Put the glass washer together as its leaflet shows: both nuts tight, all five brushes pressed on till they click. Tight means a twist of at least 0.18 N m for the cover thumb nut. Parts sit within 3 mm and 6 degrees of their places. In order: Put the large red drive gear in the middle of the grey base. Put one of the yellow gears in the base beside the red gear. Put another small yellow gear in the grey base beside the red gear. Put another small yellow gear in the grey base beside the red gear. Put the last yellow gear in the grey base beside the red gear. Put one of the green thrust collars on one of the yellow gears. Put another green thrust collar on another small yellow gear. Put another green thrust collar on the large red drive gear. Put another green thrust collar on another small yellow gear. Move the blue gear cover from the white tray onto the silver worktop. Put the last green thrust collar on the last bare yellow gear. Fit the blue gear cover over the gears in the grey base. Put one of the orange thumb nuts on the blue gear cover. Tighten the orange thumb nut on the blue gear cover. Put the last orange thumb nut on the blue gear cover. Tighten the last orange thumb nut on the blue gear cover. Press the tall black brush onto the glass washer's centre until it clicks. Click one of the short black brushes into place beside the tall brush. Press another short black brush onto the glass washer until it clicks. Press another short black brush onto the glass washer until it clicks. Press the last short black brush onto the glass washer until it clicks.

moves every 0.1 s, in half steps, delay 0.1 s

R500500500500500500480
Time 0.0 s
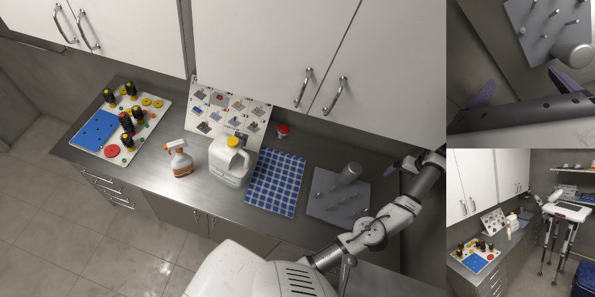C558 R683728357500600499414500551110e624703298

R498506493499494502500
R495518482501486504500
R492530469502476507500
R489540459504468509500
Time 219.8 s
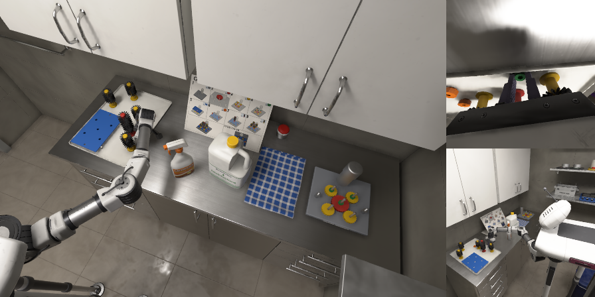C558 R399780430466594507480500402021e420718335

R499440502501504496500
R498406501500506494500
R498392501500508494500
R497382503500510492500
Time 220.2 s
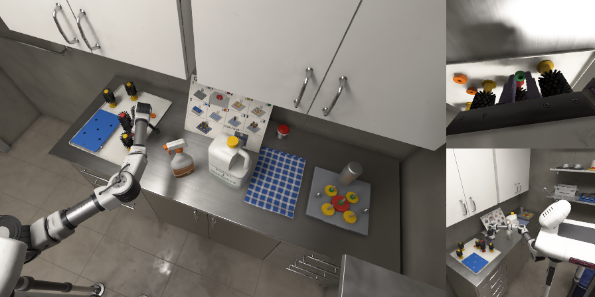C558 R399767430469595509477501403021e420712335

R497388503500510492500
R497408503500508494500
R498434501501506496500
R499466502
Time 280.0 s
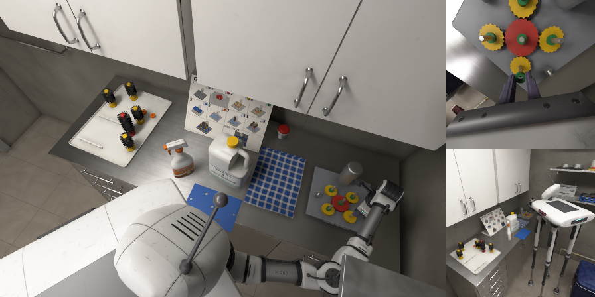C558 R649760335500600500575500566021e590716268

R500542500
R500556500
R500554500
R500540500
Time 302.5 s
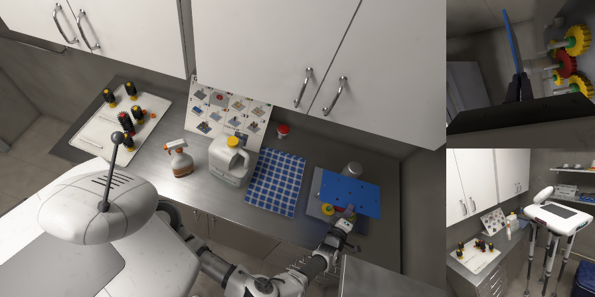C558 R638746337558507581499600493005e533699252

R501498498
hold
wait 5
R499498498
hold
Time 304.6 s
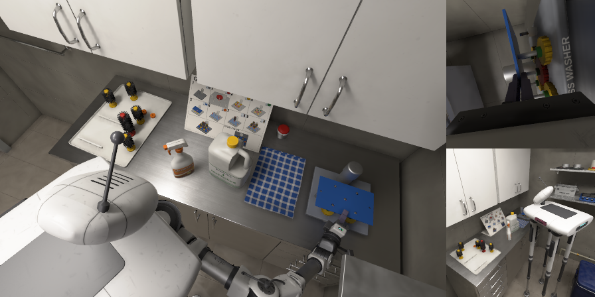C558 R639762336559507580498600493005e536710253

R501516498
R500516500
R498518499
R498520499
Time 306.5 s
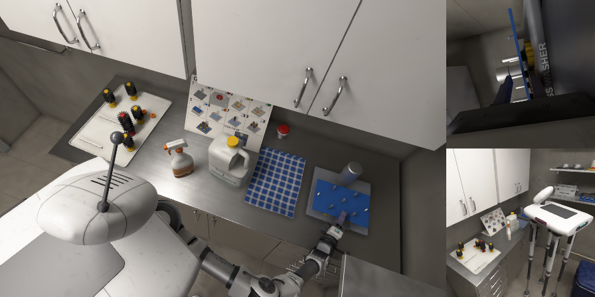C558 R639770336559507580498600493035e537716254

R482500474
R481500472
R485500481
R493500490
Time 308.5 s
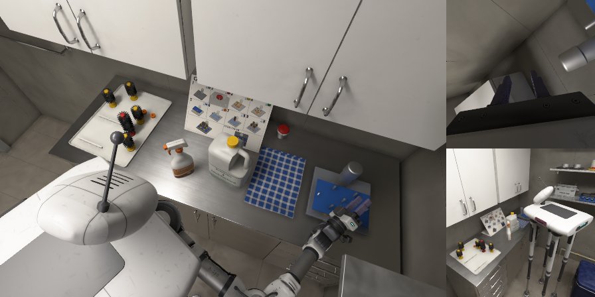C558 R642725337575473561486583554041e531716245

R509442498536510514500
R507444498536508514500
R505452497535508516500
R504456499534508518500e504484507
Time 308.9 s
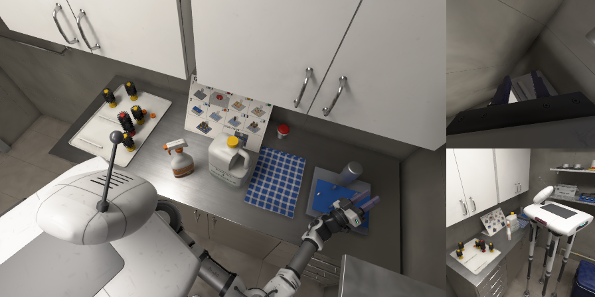C558 R643713337582467548483565574041e532716246

R502458501534508520500e506476510
R499462502534508520500e507476512
R499466502534506520500e507478512
R497472503531506521500
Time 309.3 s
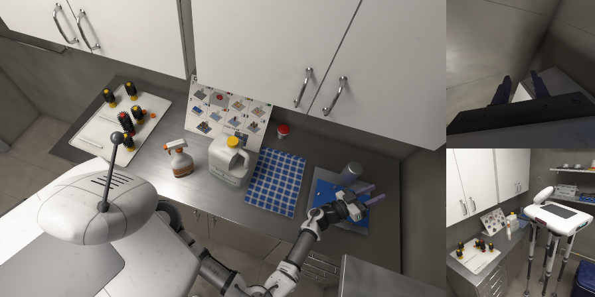C558 R644705337588469535480543588041e532712248

R495476505531504523500
R492480508531504523500
R489484511530504525500e502474509
R486488515530502527500e500468508
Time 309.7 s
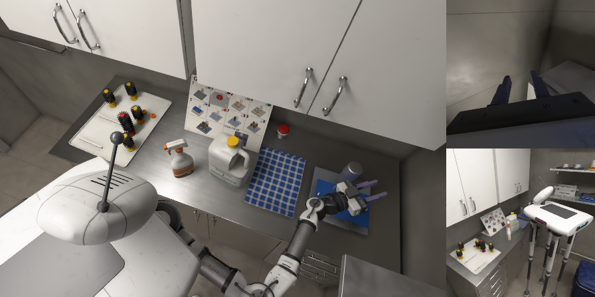C558 R642700338594477527477519596041e533709250

R481488517528500526500
R478494519527500528500
R475496524527498530500e498474506
R470498527525498530500e496470505
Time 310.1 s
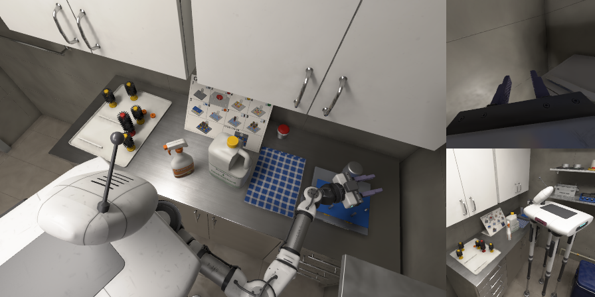C558 R638698342597491523476496597041e533703251

R465500530522496531500e496472505
R460502532522496531500e496474505
R454504537522494533500e496476505
R449506540520492533500e495474505
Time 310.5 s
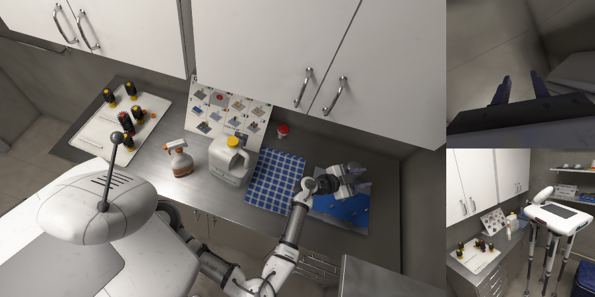C558 R631699348596509525477475594041e533698252

R443506542519490535500e493474502
R438506543517490534500e493476502
R431506545515488535500e493478502
R427506546513486535500e493480502
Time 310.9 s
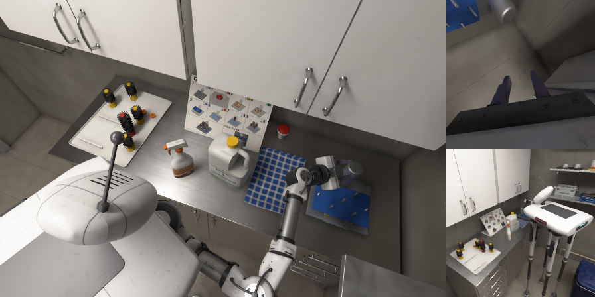C558 R619700356590527534480458588041e531693253

R419504546513486535500e494484500
R412504546511484534500e496486501
R407504544509482536500e496488501
R403502543509482536500e498492501
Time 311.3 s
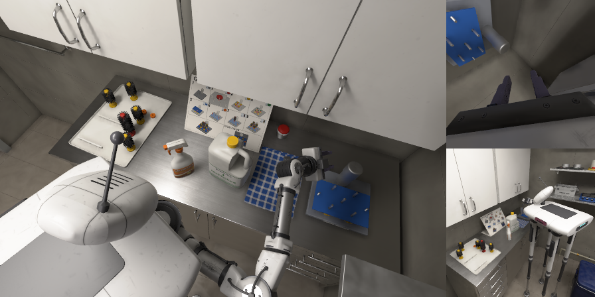C558 R601701366577545545483446582041e530690253

R399502542507480533500e499498502
R402500539506480531500e503500505
R421500532505484526500e505502505
R442500523505488520500e505504505
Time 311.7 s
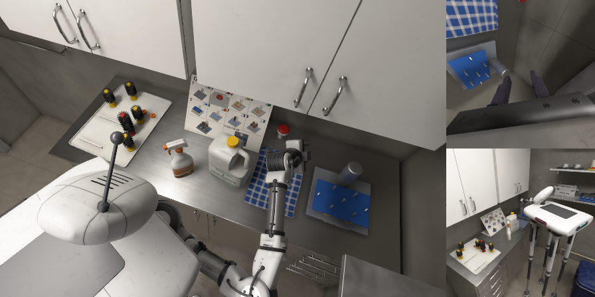C558 R581701373559558556486439578041e530689253

R470502512
hold
R500500500499500502500
hold
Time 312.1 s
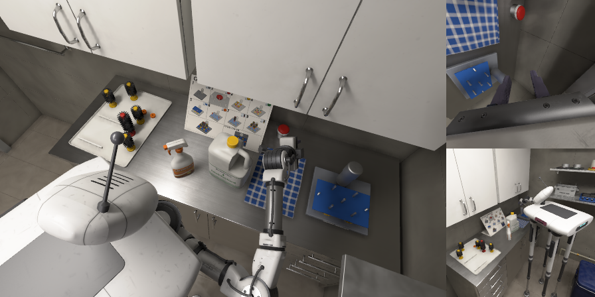C558 R576701375553561559487437576041e530689254

hold
hold
B499501501
B498505504
B496510509
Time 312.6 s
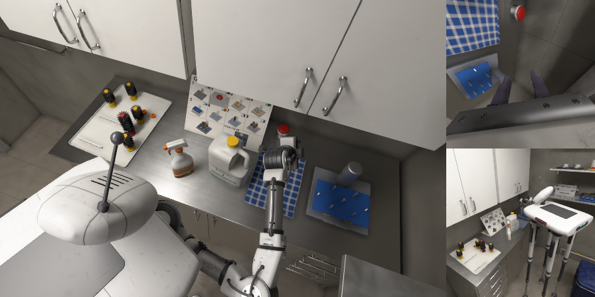C558 R576701376552561559488437576041e530689254

B494515514
B492520519
B490525524
B488529528
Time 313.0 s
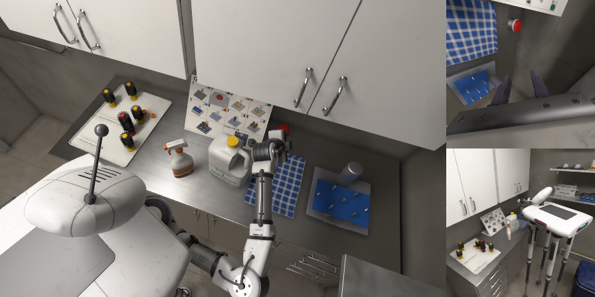C558 R564701384550561562484437576041e525689260

B486533532
B485536535
B483539538
B482542541
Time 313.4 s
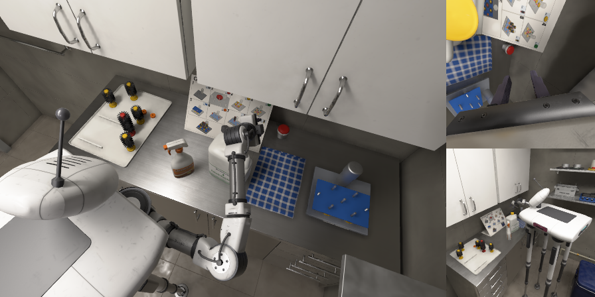C558 R537701402544561566477437574041e511689274

B481544543
B481545544
B480545544
B480545544
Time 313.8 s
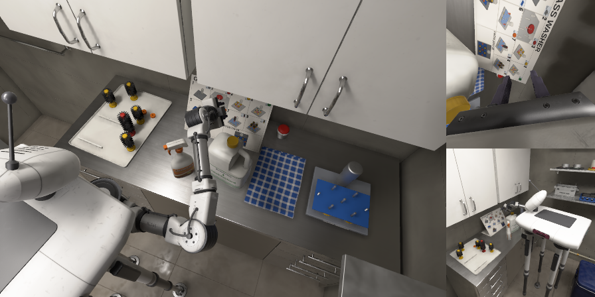C558 R500701421536561571469437571041e490689290

B481545544
B482544543
B482542541
B483539538
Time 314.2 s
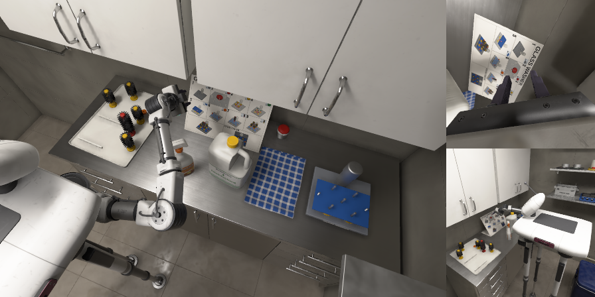C558 R460701435527561574460437566041e466689304

B484536535
B486533532
B488530529
B490526525
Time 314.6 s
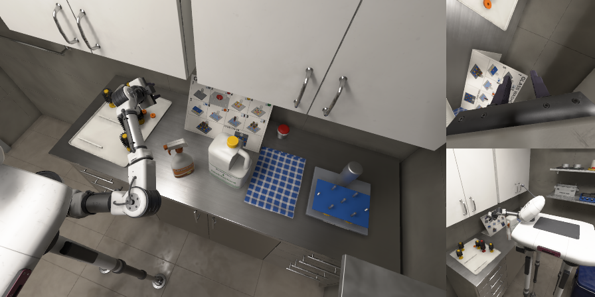C558 R428701443520561577454437562041e445689313

B491521520
B493515515
B496510510
B498505505
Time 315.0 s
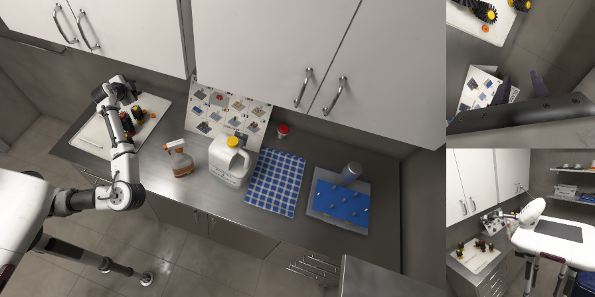C558 R410701446516561578451437560041e433689318

hold
hold
hold
hold
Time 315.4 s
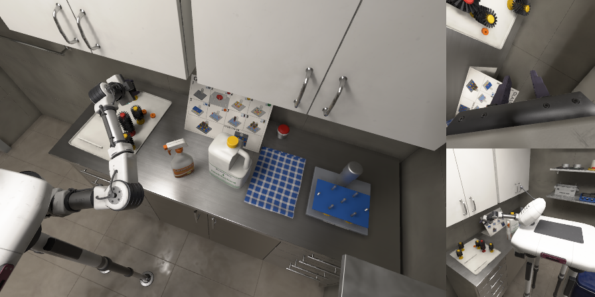C558 R408701446515561578450437559041e431689319

hold
R500524508491502504500
R501552517482506505500
R501580527473508509500e498494553
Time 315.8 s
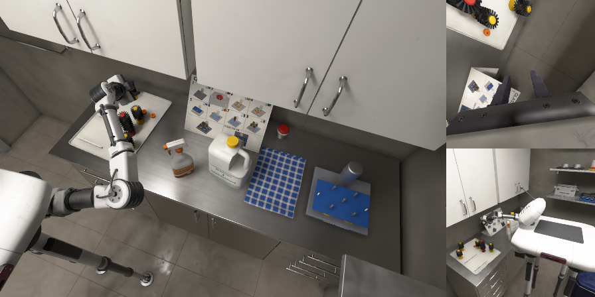C558 R408704447515564575452438562041e431689320

R502596532468510512500e496496565
R501604534465512513500e495504576
R501604534465512513500e492508581
R501604534465512513500
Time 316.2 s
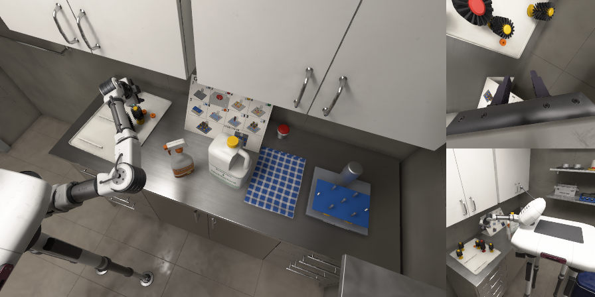C558 R408723453514580558461450578041e430689332

R502602532463512513500
R500602531463512513500
R499602533463512513500e479534590
R497602532465512513500e473534590
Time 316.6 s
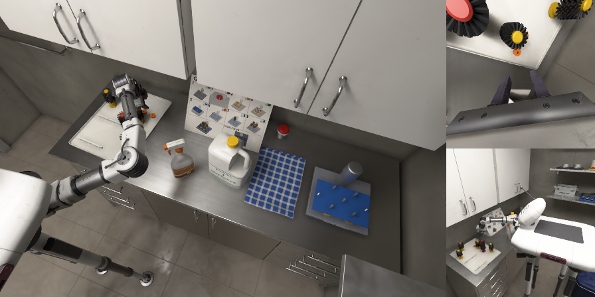C558 R408744460510593535472469591041e428694350

R500600531465512513500
R500598531465512513500
R498594529468510512500
R498578522475508508500
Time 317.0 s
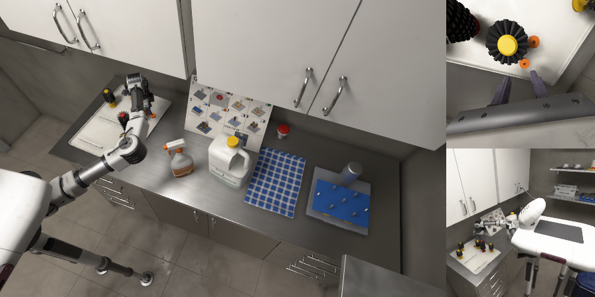C558 R408764466503599510482491598041e421703369

R499556512484506504500
R501528504493502502500e486510519
hold
hold
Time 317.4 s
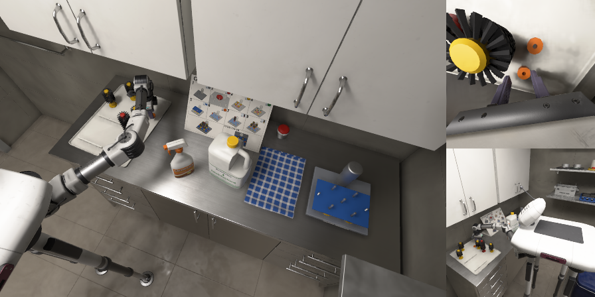C558 R408774469500600500485500599041e415711379

hold
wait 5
R501502502
hold
hold
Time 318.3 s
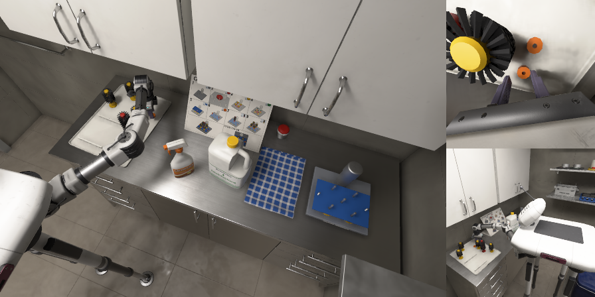C558 R408774469500600500485500599041e415710379

hold
R499500502499496504500
R498500506498490508500
R498502508499488510500
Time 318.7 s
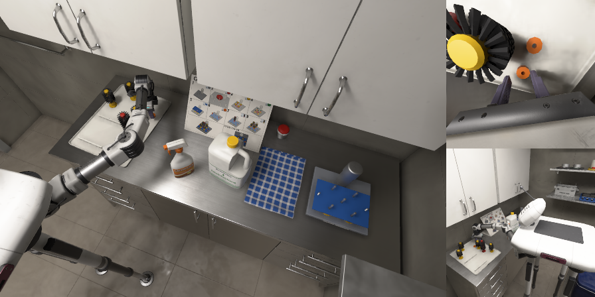C558 R408774469498600500483500599041e415710379

R496504507499488510500
R499512504498490508500
R499524504
R499532502
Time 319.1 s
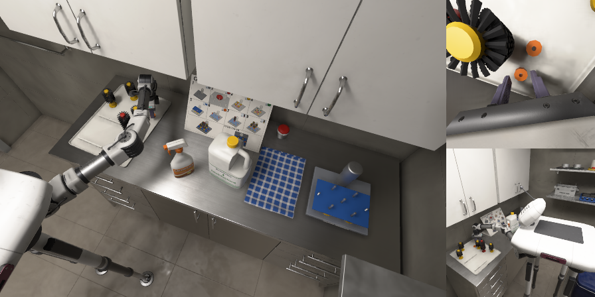C558 R408775471493600498476500597041e414713381

R500530500
R501518498
hold
R499500502
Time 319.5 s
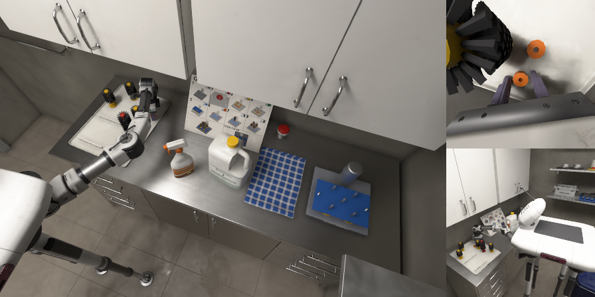C558 R408780471493600498475500597041e414716381

R499500502500500500476
hold
hold
hold
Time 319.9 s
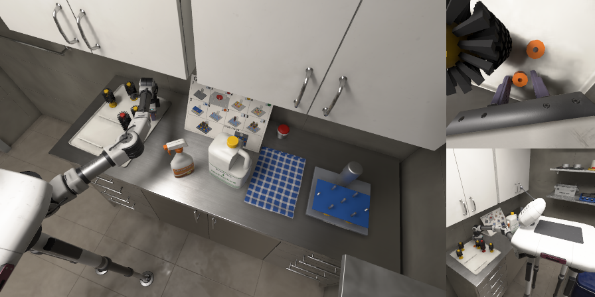C558 R408780471493600498476500597041e413716382

hold
hold
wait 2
R502476499500498500500
R509454496501494498500
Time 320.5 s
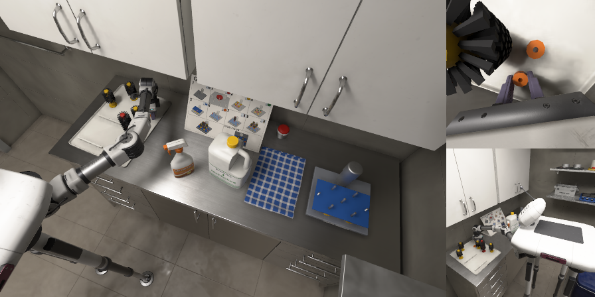C558 R408780471493600498476500597028e413716382

R525450492500486494500
R541466487496478491500e499470496
R554474484493470488500
R561474482494466484500
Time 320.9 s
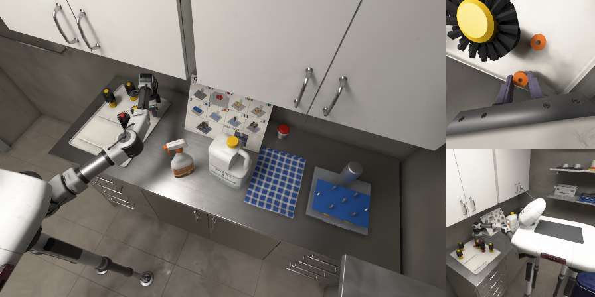C558 R412772469496600497467502594028e414712381

R563472482494464484500
R566472481494464484500
R565472483494464484500
R565472483494462484500e507478490
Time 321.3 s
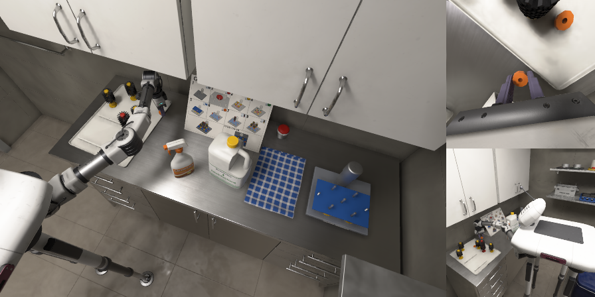C558 R425767466508599493446510583028e414708380

R564472485494462484500e506474485
R564470485494464484500
R565472483495464482500
R564472485497464482500
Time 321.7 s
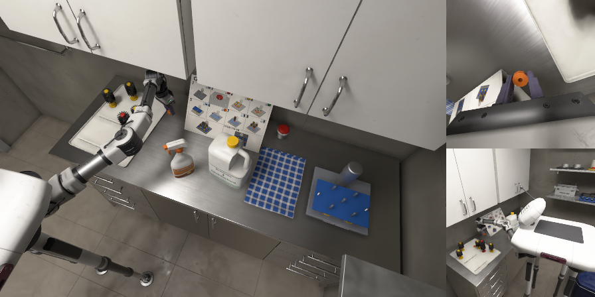C558 R438761463521597493428521566028e416703377

R564472485496464484500
R564470485494464484500
R564470487494464484500e509476474
R564470485494464484500
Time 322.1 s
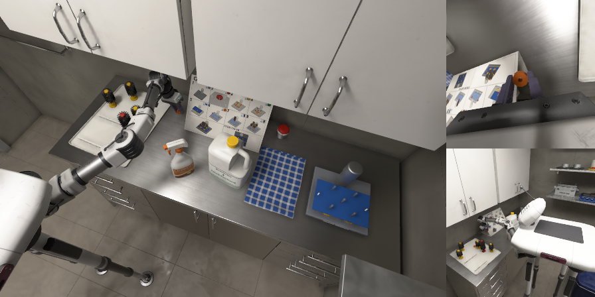C558 R451755460534594497416532545028e419700372

R564470485494464484500
R564470487496464484500
R564470487496464484500
R562472486494462484500
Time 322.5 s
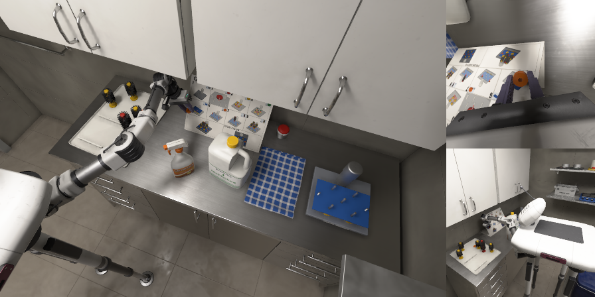C558 R464749457544589503412543521028e421696366

R562470486494462484500e513484468
R562470486494464484500e512484466
R562470486496464484500e514490464
R561472488496464484500e512492464
